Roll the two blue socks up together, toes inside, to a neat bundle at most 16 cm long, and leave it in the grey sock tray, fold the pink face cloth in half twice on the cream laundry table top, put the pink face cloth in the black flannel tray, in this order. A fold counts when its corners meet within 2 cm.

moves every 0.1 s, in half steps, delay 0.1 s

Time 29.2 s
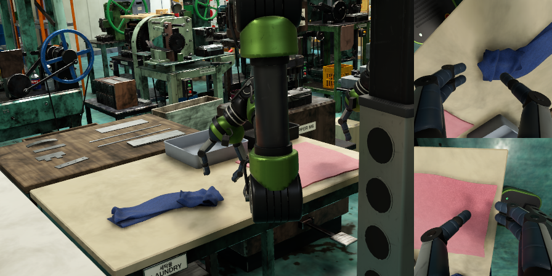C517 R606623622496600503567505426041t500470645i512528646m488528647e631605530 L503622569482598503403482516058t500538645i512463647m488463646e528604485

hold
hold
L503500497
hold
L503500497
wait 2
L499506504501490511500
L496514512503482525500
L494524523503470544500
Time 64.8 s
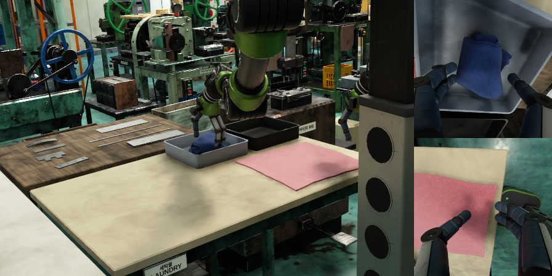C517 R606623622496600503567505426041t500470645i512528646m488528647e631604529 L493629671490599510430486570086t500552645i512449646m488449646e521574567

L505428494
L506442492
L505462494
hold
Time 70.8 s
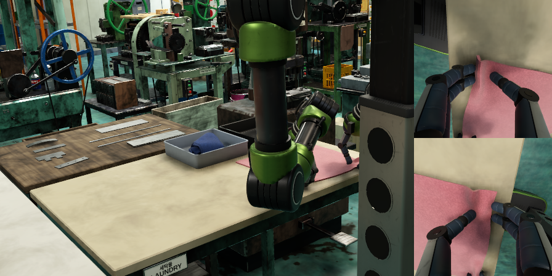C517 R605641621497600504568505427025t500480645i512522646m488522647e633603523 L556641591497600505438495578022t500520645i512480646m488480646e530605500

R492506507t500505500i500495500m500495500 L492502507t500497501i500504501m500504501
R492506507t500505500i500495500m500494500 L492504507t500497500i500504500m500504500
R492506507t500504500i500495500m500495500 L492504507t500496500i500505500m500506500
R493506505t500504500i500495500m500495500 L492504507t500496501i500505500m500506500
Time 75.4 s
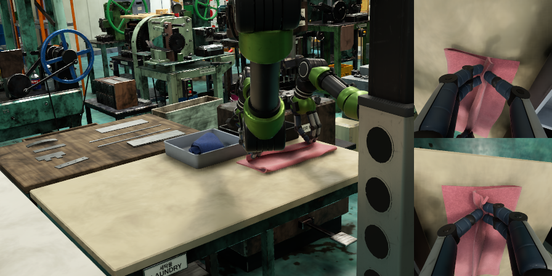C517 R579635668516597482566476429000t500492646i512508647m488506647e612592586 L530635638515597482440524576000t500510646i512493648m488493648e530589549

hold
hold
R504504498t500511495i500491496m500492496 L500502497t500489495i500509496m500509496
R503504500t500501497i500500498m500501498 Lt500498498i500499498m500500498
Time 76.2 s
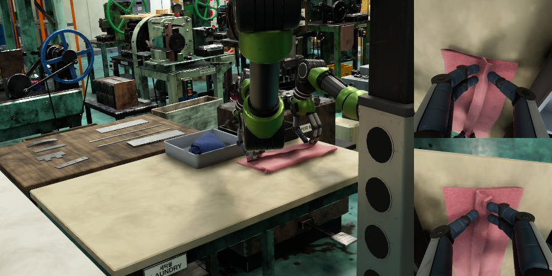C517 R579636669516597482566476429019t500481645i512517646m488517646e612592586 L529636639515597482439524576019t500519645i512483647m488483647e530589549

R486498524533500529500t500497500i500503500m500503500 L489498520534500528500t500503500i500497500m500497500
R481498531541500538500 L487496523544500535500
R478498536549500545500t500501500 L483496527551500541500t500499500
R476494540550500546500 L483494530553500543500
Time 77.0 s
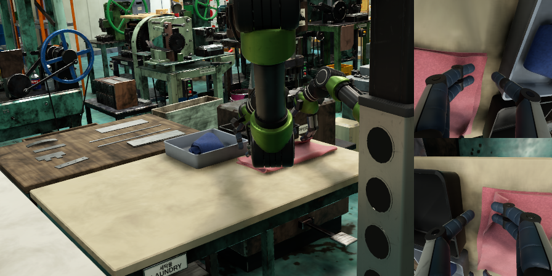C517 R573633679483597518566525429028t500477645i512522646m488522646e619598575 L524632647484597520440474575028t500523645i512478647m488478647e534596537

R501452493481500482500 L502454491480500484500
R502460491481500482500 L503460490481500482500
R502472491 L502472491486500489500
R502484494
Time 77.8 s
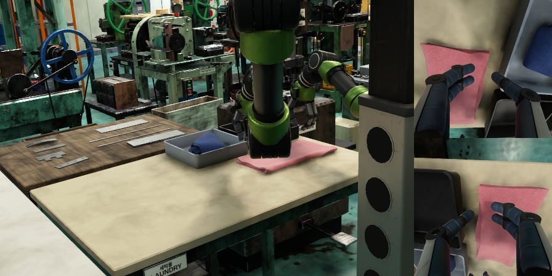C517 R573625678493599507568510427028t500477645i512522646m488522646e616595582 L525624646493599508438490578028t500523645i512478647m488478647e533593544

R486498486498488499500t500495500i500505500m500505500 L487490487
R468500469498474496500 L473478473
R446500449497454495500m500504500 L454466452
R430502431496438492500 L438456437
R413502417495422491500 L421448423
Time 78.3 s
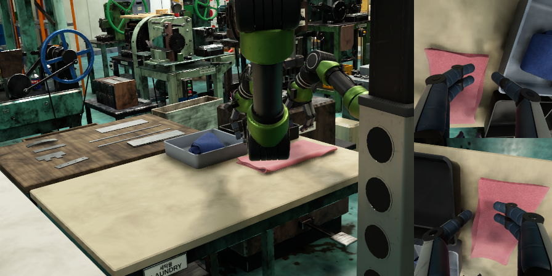C517 R570625675494600505576508435037t500472645i512526646m488526647e615595582 L522622643493599508438490578028t500523645i512478647m488478647e531594542

R402504405494412488500 L408444413498500499500
R394504399494404488500 L397448402495500496500
R389504395496402486500 L391456397494500495500
R389502395497402487500 L392466395492500494500
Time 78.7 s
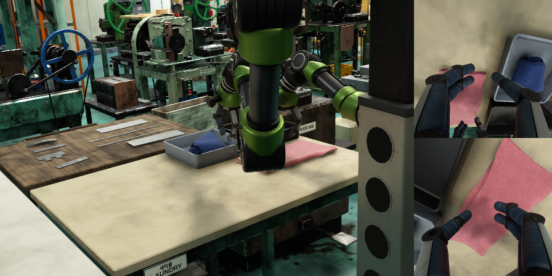C517 R555626661499600501597501475038t500472645i512527646m488527647e610594581 L508613630494600508438490578028t500523645i512478647m488478647e527598534

R392504398500404487500 L394474399492500494500
R403504407502414488500 L406480409491500495500
R416502419502424491500 L419484419491500495500
R435502434502440494500 L438486437
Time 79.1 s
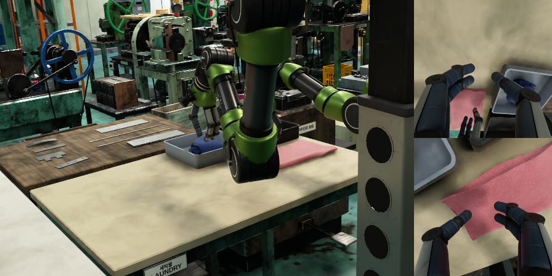C517 R538627645506600502596493528038t500472645i512527646m488527647e601591581 L491609614498600504437496578028t500523645i512478647m488478647e521600527

R452500451501456496500 L452490454495500496500
R473500470500474497500 L471492472
R487500484
R497498495500496500500
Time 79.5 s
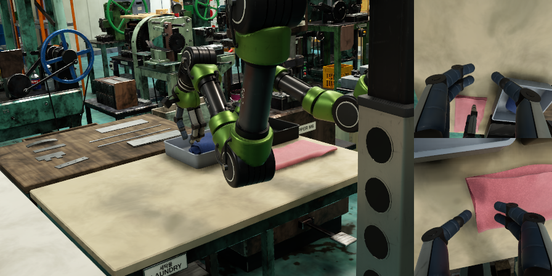C517 R528627636509599506584490554038t500472645i512527646m488527647e595590580 L482607605500600501437499578028t500523645i512478647m488478647e518601524

hold
hold
hold
hold
R503510500
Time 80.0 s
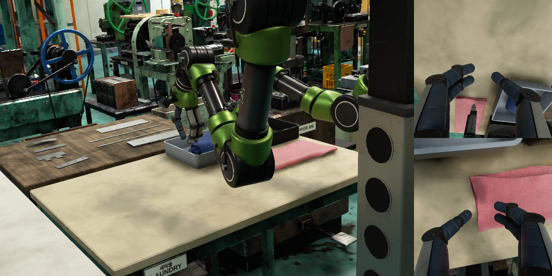C517 R528627636509599506583490555038t500472645i512527646m488527647e594589580 L481607605500600501437500578028t500523645i512478647m488478647e518600524

R504522501
R507540501
R507548501
R507554501
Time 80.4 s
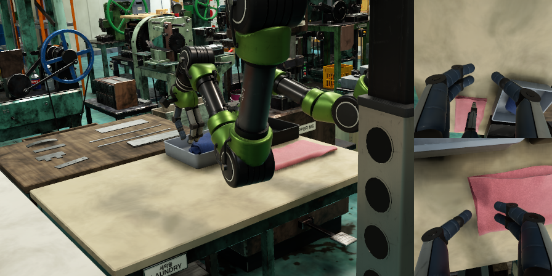C517 R528631636509599506583490555038t500472645i512527646m488527647e595590580 L481607605500600501437500578028t500523645i512478647m488478647e518600524

R504552501
R503542500
R503530500
R501518498
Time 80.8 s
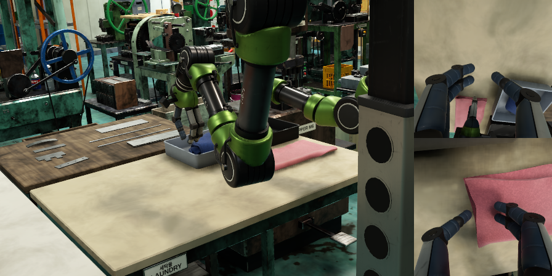C517 R529639636509599505583490555038t500472645i512527646m488527647e596591579 L481607605500600501437500578028t500523645i512478647m488478647e518600525

hold
L501500498
hold
Ri500500501
Rt500499501
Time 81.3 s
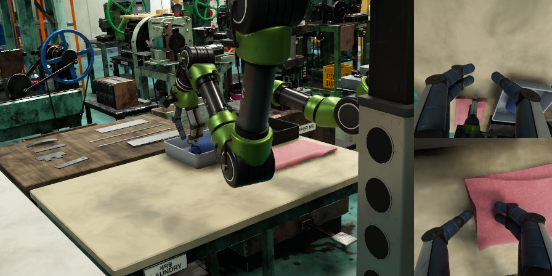C517 R529640636508599506583490555038t500473645i512527646m488527646e596591579 L481607605500600501437500578028t500523645i512478647m488478647e518600524

R504506501t500504500i500496500m500495500
R507506501i500495500
R509506502t500504500i500495500
R510506503t500504500i500495500m500495500
R510506503t500504500i500495500m500495500
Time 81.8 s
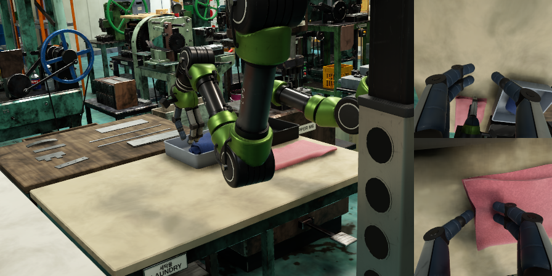C517 R529640637508599506583490555032t500476645i512524646m488524646e596591579 L481607605500600501437500578028t500523645i512478647m488478647e518600524

R510506503t500504500i500495500m500495500
R510506503t500504500i500496500m500496500
R510506503t500504500i500496500m500496500
R510504503t500504501i500496501m500496501
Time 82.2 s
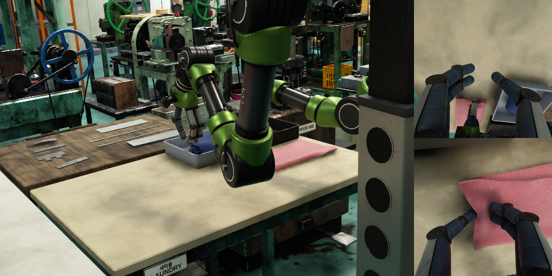C517 R530640637509599506583489555022t500480645i512519646m488519646e597591579 L481607605500600501437500578028t500523645i512478647m488478647e518600524

R510504503t500504501i500497501m500497501
R510504503t500504500i500497501m500497501
R510506503t500506500i500496501m500496501
R512498504t500506500i500497501m500496501
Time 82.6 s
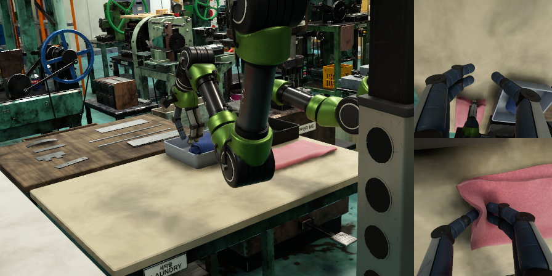C517 R531640638509599506583489555012t500484646i512514646m488513646e597591579 L481607605500600501437500578028t500523645i512478647m488478647e518600524

R512484504499500502500t500506500i500497501m500496501
R517466508497500503500t500507499i500496500m500496500
R523444513496500505500t500508499i500495500m500495500
R530434517496500505500t500508499i500494500m500494500
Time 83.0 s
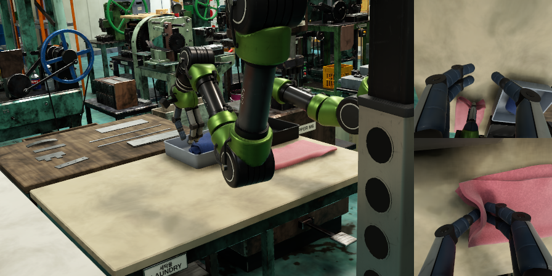C517 R533638639508600505583490555005t500488647i512511647m488510647e598591580 L481607605500600500437500578028t500523645i512478647m488478647e518600524

R536434522495500506500t500502499i500494500m500493499
R533450519t500502498i500492499m500491498 L503498497
R523470513497500503500i500491498m500496498
Rt500513495i500493496m500492496
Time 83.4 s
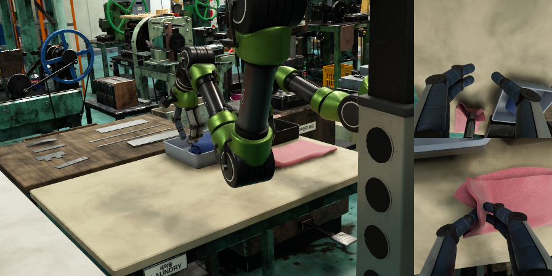C517 R538629642505600503583494556003t500488648i512508648m488508648e600591582 L481607605500600501437500578028t500523645i512478647m488478647e518600524

Rt500520492i500490494m500488494
Rt500525488i500486492m500484492
Rt500523489
hold
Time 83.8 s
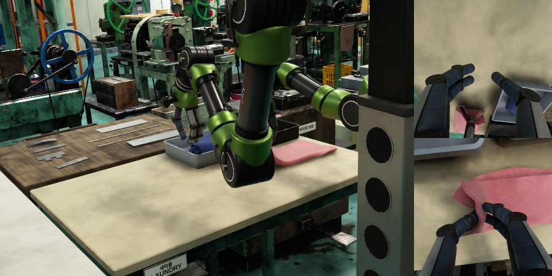C517 R539627643504600503583495556000t500490647i512507647m488507647e600590583 L481607605500600500437500578028t500523645i512478647m488478647e518600524

hold
R517484508497500503500
R532470521497500507500
R555456537493500512500
R572458545490500515500
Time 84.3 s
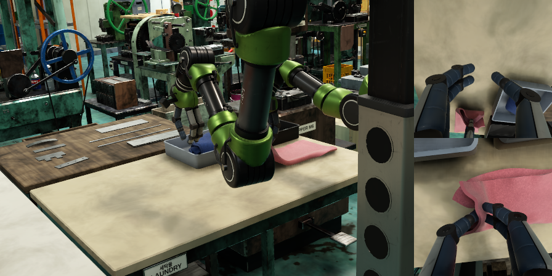C517 R542625645502600502583497556000t500490647i512507647m488507647e601590584 L481607605500600501437500578028t500523645i512478647m488478647e518600524

R587474557489500517500
R596498562488500518500
R599520565488500518500
R598536563486500517500
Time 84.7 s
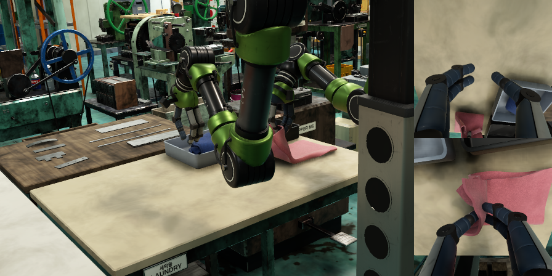C517 R555621654493600495583509555000t500490647i512507647m488507647e607589589 L481607605500600501437500578028t500523645i512478647m488478647e518600524

R587542557489500517500
R575540547492500514500
R558532536494500511500
R544524525495500506500
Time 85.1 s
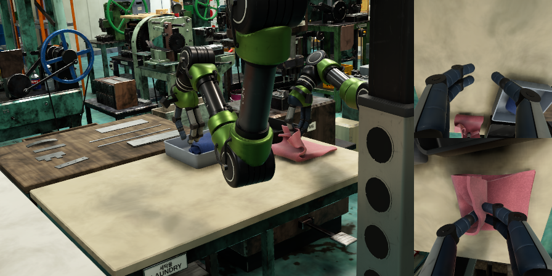C517 R569628663484598489581520555000t500490647i512506647m488507647e614587595 L481607605500600501437500578028t500523645i512478647m488478647e518600524

R526512516
R513506506499500502500
hold
hold
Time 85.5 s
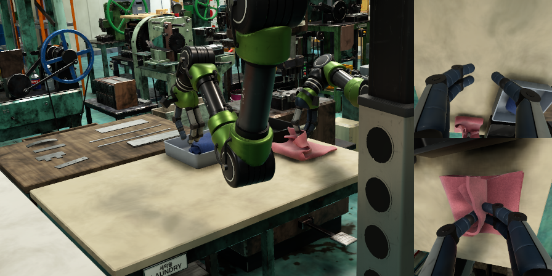C517 R573630666482597487581522554000t500490647i512506647m488507647e617585598 L481607605500600500437500578028t500523645i512478647m488478647e518601524

hold
hold
R514504508499500504500
R526508516498500506500
R535516523497500507500
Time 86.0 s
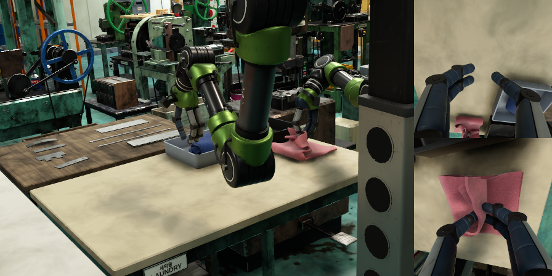C517 R574631666481597487581523554000t500490647i512506647m488507647e617585598 L481607605500600500437500578028t500523645i512478647m488478647e518601524

R535518520495500506500
R524514514
R513508506
hold
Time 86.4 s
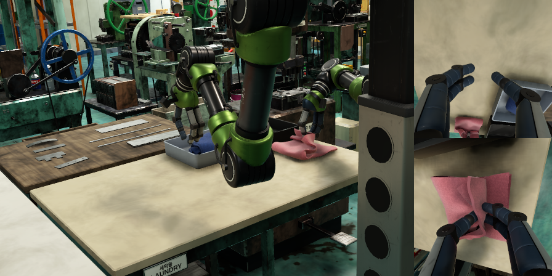C517 R579634670477596484580527553000t500490647i512506647m488506647e619582602 L481607605500600500437500578028t500523645i512478647m488478647e518601524

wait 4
Rt500521489m500485493
Rt500511494i500496497m500496497
Rt500490498i500515500m500515500
Rt500475499i500526500m500526500
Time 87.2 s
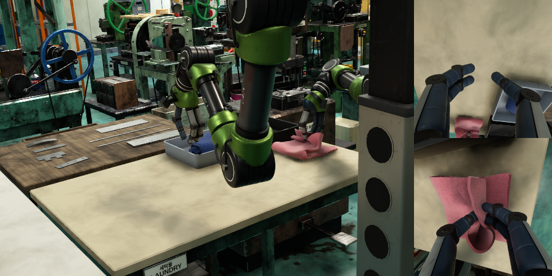C517 R579634670477596484580527553000t500489647i512507647m488507647e620582603 L481607605500600500437500578028t500523645i512478647m488478647e518601524

Rt500474499i500525500m500524500
Rt500480500i500520500m500520500
Rt500492500i500510500m500510500
Rm500505500
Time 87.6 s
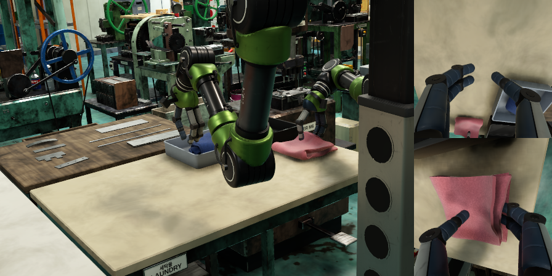C517 R579634670477596484580527553049t500465645i512531647m488531647e620582603 L481607605500600500437500578028t500523645i512478647m488478647e518601524

hold
R504496501
R509496505
R518496509503500497500
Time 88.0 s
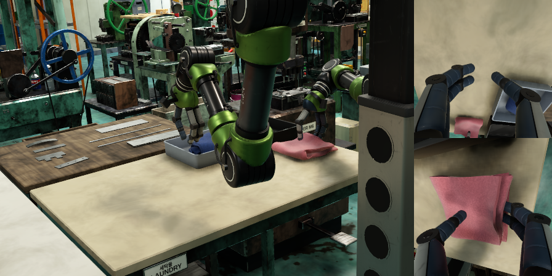C517 R579634670477596484580527553056t500463646i512536647m488536647e620582603 L481607605500600500437500578028t500523645i512478647m488478647e518601524

R524496514505500494500
R532496518509500489500
R535494520511502486500
R531490509510510485500
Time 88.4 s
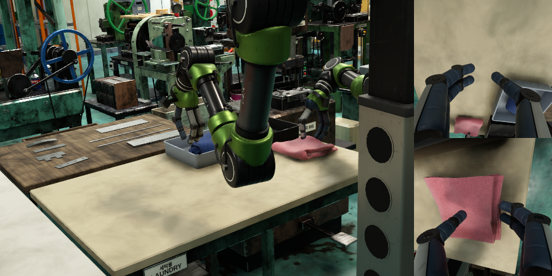C517 R582633672480597486581524554056t500463646i512536647m488536647e621581604 L481607605500600500437500578028t500523645i512478647m488478647e518601524

R521486494507516488500
R508484481503518493500
R499486476503518497500
R495490481500512500500
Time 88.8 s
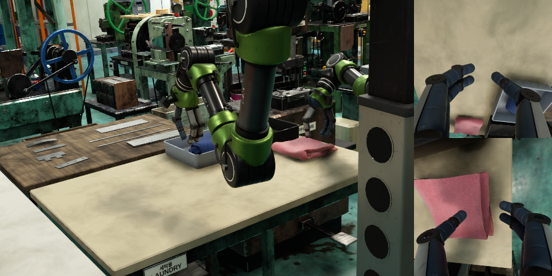C517 R586632673486599492585516549056t500463646i512536647m488536647e621584601 L481607605500600500437500578028t500523645i512478647m488478647e518601524

hold
hold
hold
hold
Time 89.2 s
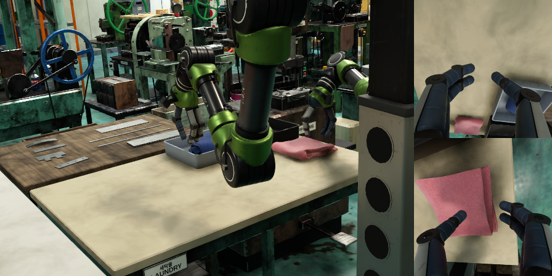C517 R586631671486599493588516545056t500463646i512536647m488536647e622586598 L481607605500600500437500578028t500523645i512478647m488478647e518600524

R495510496
R492522494
R489538491
R491546492
R493544492
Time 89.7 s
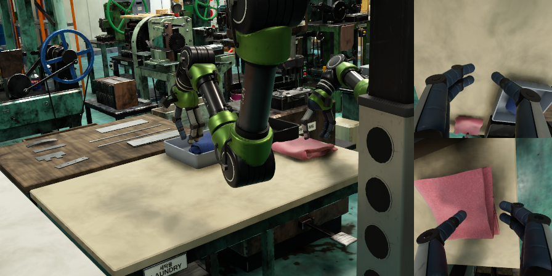C517 R585634671486599493588516545056t500463646i512536647m488536647e621586597 L481607605500600500437500578028t500523645i512478647m488478647e518600524

R497536495
R498522496
hold
hold
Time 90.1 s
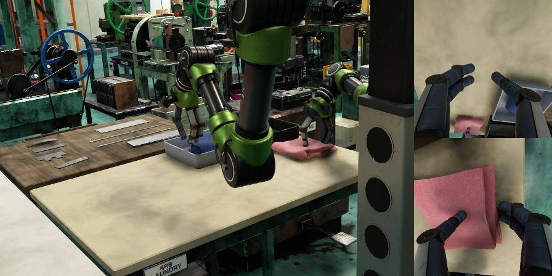C517 R584639670486599493588516545056t500463646i512535647m488536647e621587597 L481607605500600501437500578028t500523645i512478647m488478647e518600524

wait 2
Rt500500499
Rt500505499i500495500m500495500
R497508495t500505500
R493508492
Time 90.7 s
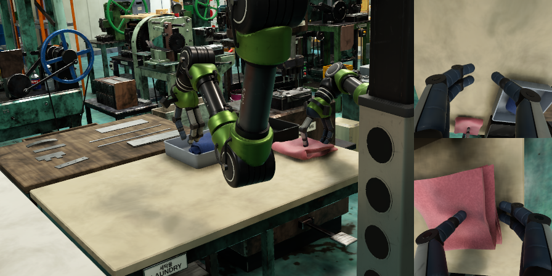C517 R584640670486599493588515545055t500463645i512535646m488535646e621587597 L481607604500600501437500578028t500523645i512478647m488478647e518600524

R492508491t500505500i500495500m500496500
R492508491t500505500i500496500m500496500
R492508491t500505500i500496500m500496500
R493506489t500504500i500496500m500496500
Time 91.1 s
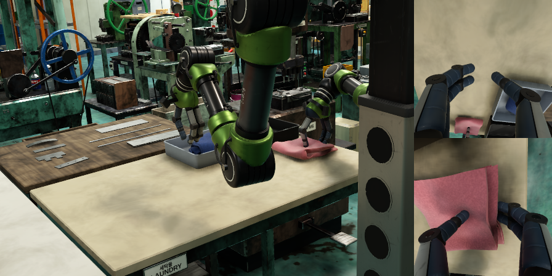C517 R583640670486599493588516545045t500468645i512530646m488531646e621587596 L481607605500600501437500578028t500523645i512478647m488478647e518600524

R493506489t500504500i500496500m500496500
R493506489t500504500i500496500
R493506492t500504501i500496501m500496501
R495506491t500503501i500496501m500496501
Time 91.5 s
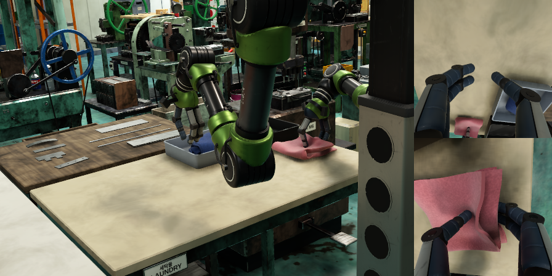C517 R582640669485599493588516545036t500473645i512526646m488527646e620588596 L481607605500600500437500578028t500523645i512478647m488478647e518600524

R495506491t500503500i500495500
R493508489t500504501i500494500m500495500
R493506489t500504501i500494500m500494500
R493498489t500503501i500494500
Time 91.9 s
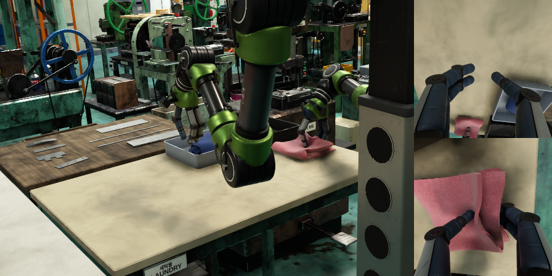C517 R581640668485599493588517545027t500478645i512521647m488523647e620588595 L481607604500600501437500578028t500523645i512478647m488478647e518600524

R492486488t500504501i500494500m500494500
R487468487t500504500i500493499m500494499
R484446485t500505500i500493499m500494499
R481432485t500506500i500493500m500494500
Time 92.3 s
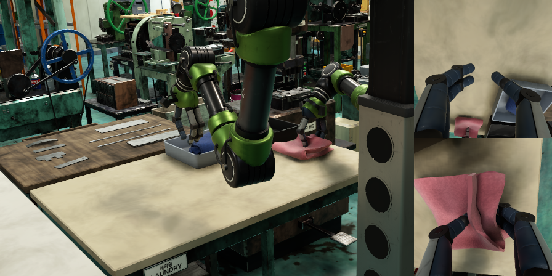C517 R579638667485599493588516545018t500482646i512516647m488518647e620589594 L481607605500600500437500578028t500523645i512478647m488478647e518601524

R481428485i500494500m500495500
R486442486t500507499i500493499m500494499
R492464491t500502499i500491499m500493499
Rm500493499
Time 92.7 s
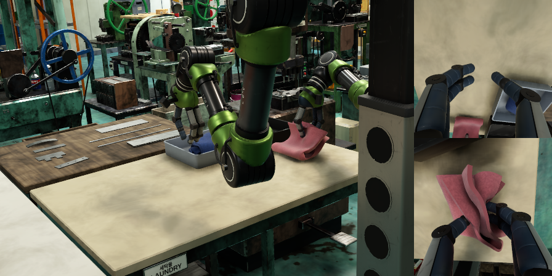C517 R576628665486599493588516545013t500483647i512512648m488515647e618589593 L481607605500600501437500578028t500523645i512478647m488478647e518601524

Ri500497498m500493499
Ri500498498m500493499
Rm500493499
Rm500492499
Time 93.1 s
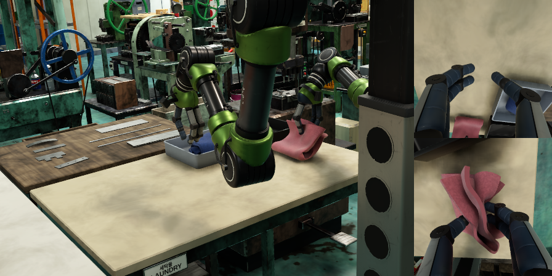C517 R576626665486599493588516545013t500481647i512511648m488511648e618589593 L481607605500600500437500578028t500523645i512478647m488478647e518600524

Rm500492499
Rt500506498i500496499m500496498
Rt500512496i500492497m500492496
Rt500519492i500487494m500487493
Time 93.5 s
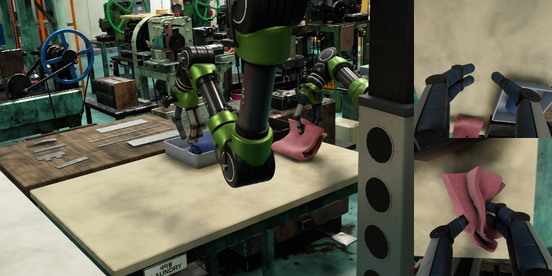C517 R576626665486599493588516545012t500480647i512511648m488508648e618589593 L481607605500600500437500578028t500523645i512478647m488478647e518600524

Rt500523490i500484493m500484492
R497492497500504500500
R491468498500516503500t500521491
R481440498498530506500
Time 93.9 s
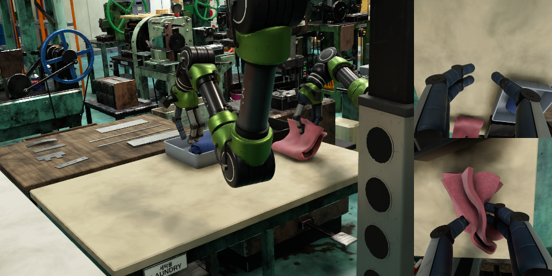C517 R576626665486599493588516545009t500482646i512509647m488508647e618589593 L481607605500600500437500578028t500523645i512478647m488478647e518600524

R473406496498546509500
R464384500497558510500
R453374511497570513500
R442380530497576516500
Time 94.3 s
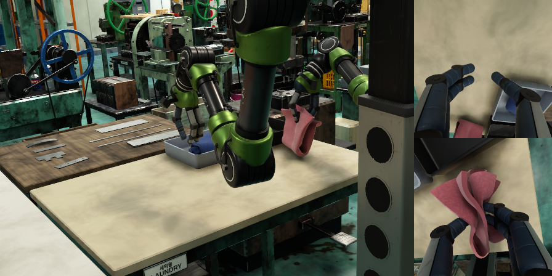C517 R572614665481598495595519525009t500482646i512508647m488508647e618590592 L481607605500600500437500578028t500523645i512478647m488478647e518600524

R430410562499574517500
R422442591501570518500
R416470610503566518500
R416484620506564518500
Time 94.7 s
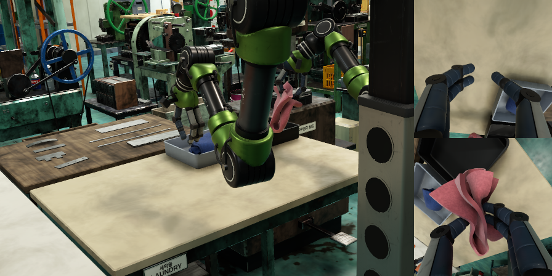C517 R562598673473596503595527486008t500482646i512508647m488508647e615588594 L481607605500600501437500578028t500523645i512478647m488478647e518600524

R416490623509562515500
R415494624510560513500
R415500624512560514500
R417512618513556513500
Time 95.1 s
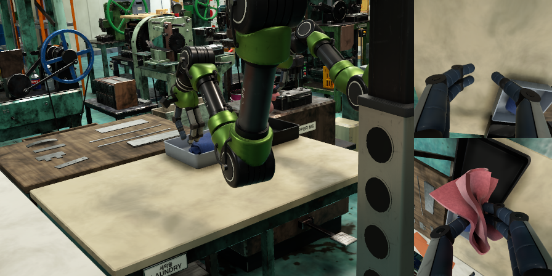C517 R548596693468593516582536455008t500483646i512508647m488508647e608581601 L481607605500600500437500578028t500523645i512478647m488478647e518601524

R429546604513544513500
R443580580512530510500
R473612537506518502500
R505624494498510496500
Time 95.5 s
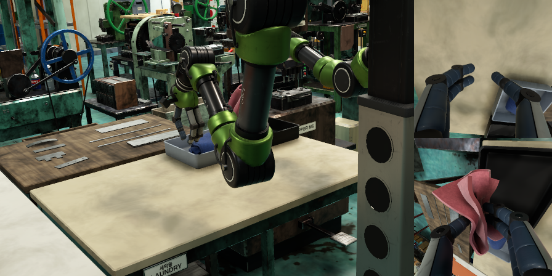C517 R535601712467590529566544438008t500483646i512508646m488508647e600573606 L481607605500600500437500578028t500523645i512478647m488478647e518601524

R535620454490504487500
R551608428481502479500
R553594425474500471500
R544584436470500468500
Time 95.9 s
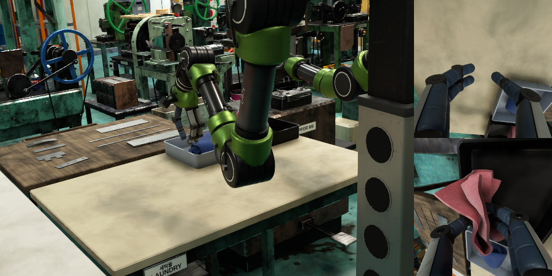C517 R538620708473593526565538434008t500483646i512508647m488508647e601577603 L481607605500600500437500578028t500523645i512478647m488478647e518601524

R531572455471500472500
R518558471478500477500
R510536485486500486500
hold
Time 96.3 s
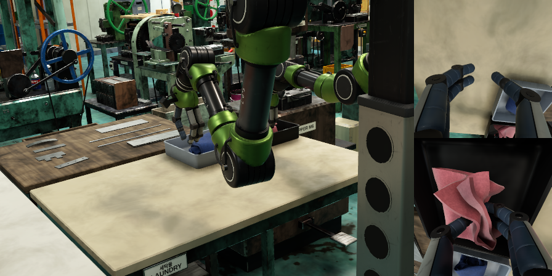C517 R544633699488599512570517430008t500484645i512509647m488509648e601577602 L481607605500600500437500578028t500523645i512478647m488478647e518600524

hold
R501498496498502499500m500483492
hold
hold
